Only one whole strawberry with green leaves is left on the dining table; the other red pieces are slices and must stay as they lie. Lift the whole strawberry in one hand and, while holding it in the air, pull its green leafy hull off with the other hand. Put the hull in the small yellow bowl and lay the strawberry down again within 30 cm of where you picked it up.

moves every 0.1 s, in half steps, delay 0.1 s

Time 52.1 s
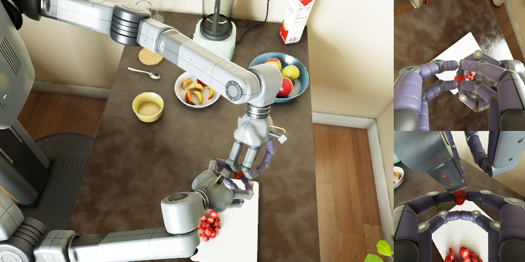C559 R534736351561556557568500427018t522482656i522519657m478507657r478493657e393731302 L541723350499585448433461437005t522513656i522489655m478488655r478511655e455681447

R501502492 L495502505500502498500t500509500i500491500m500491500r500509500
R504506472 L488506516503508494500t500518501i500481500m500481500r500519500e504508527
R509508451500502502500 L480512527507516493500t500520500i500479500m500479500r500521500e500510540
R511514437497502506500 L473518537510524489500
R513516439490504513500 L468528542512528486500
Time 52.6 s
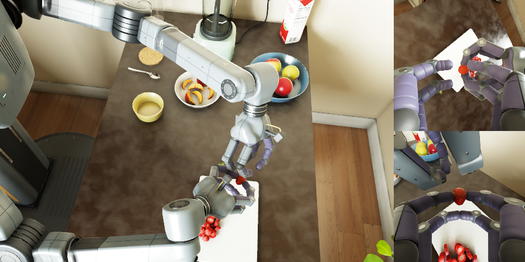C559 R535737345561556556568500427018t522482656i522519657m478507657r478493657e393729301 L539724353499587450428465440032t522526657i522475656m478475656r478525656e455682453

R511512453485508520500 L470530540512530486500
R508508469482512526500i500490495m500489494r500511494 L473534537512530486500
R506508473480512527500t500507497i500488494m500488493r500512493 L475538533512530486500
R506508475480512527500t500508496i500487493m500486492r500514492 L480542527514530486500
R507510479480512527500t500509495i500485491m500485490r500515490e544464504 L483548524514530486500
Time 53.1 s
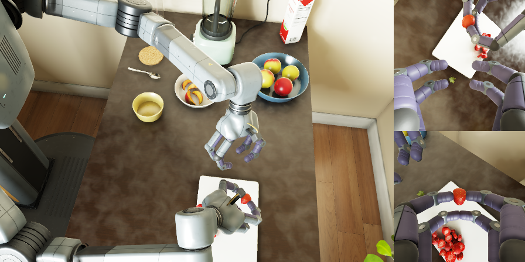C559 R537741333552573544562502422018t522482656i522519656m478507657r478493657e401720296 L531733364500592461410483460044t522532656i522469656m478468656r478531656e454689465

R507510481480512527500t500510494i500484491m500484489r500516489e547464511 L483550518512528486500
R506510485480512527500i500483491m500483489r500517489 L488552516512526488500
R506508487478512527500 L490552511510522489500
R506510487480512527500i500484491 L495552507507514493500
R505512491480512527500 L497548506503508496500e497510504
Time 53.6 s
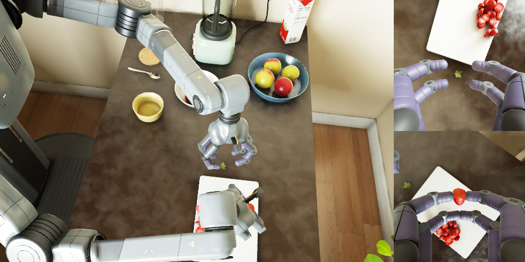C559 R539745327535591523552502415017t522482655i522519656m478507657r478493657e413710299 L527747369503596471401498483044t522532656i522469656m478468656r478531656e453693469

R503514492480512527500t500509495i500485492m500484490r500516490 L498538502
R505514497480510527500m500484489r500516489 L498526502
R505514497480510526500t500510494i500484491m500483488r500517488
R504512499481510524500 L500502500
R502510500485508518500m500483489r500517489
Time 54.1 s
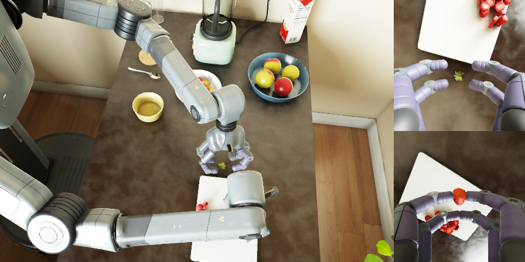C559 R539749324512599504543498410017t522482655i522519656m478507656r478493656e427698308 L527756370504596472401500486044t522532656i522469656m478468656r478531656e452695469

R500504502490506513500
R500502500t500509495i500485492m500484490r500516490
Rt500506497i500490495m500489493r500511493
Rt500504498i500492497m500491495r500509495
hold
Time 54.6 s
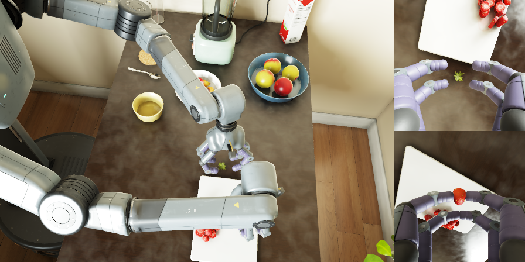C559 R539751324501600495539495408017t523482656i522519656m478507656r478493657e433692315 L527756370504596472401500486044t522532656i522469656m478468656r478531656e452695469

L502508500
Ri500492496 L502526500
L500538498502500500500
L500536498
L500528498
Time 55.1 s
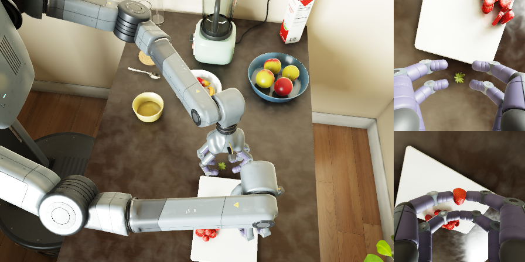C559 R539751324502600495539495408018t523481656i522519656m478507657r478493657e432692315 L527761370504596473401500486044t522532656i522469656m478468656r478531656e451697468

L500522500
L500514500
hold
hold
Lt500495500i500504500m500504500r500496500
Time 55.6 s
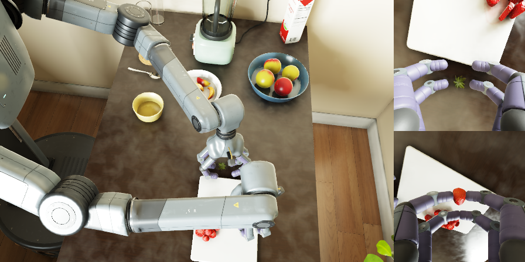C559 R539751324502600495539495408018t523481656i522519656m478507657r478493657e432692315 L527766369504596473401500486044t522532656i522469656m478468656r478531656e451699466

Lt500493500i500505500m500505500r500495500
Li500505500m500505500r500495500
Li500505500m500505500r500495500
Li500505500m500505500r500495500
Lt500499500i500505500m500505500r500495500
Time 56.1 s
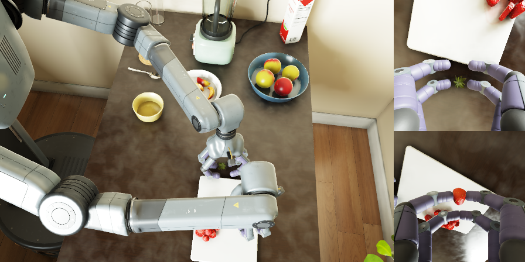C559 R539751324502600495539495408018t523481656i522519656m478507657r478493657e432692315 L527766369504596473401500486031t522525656i522475656m478474656r478525656e451699467

Lt500497500i500505500m500505500r500495500
Lt500497500i500505500m500505500r500495500
Lt500496500i500505500m500505500r500495500
Lt500496500i500505500m500505500r500495500
Lt500496500i500505500m500505500r500495500
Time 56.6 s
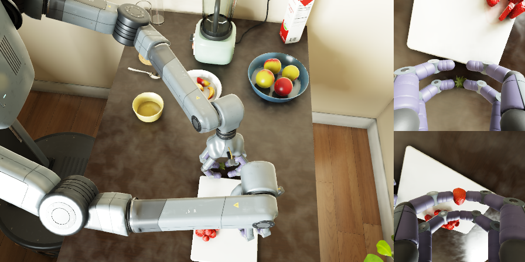C559 R539751324502600495539495408018t523481656i522519656m478507657r478493657e432692315 L527766369504596473401500486019t522521656i522482656m478482656r478517656e451699467

Lt500496500i500505500m500505500r500495500
Lt500496500i500505500m500500499r500499500
Lt500495500i500505500m500498500r500501500
Lt500495500i500505500
Lt500495499i500505499r500501499
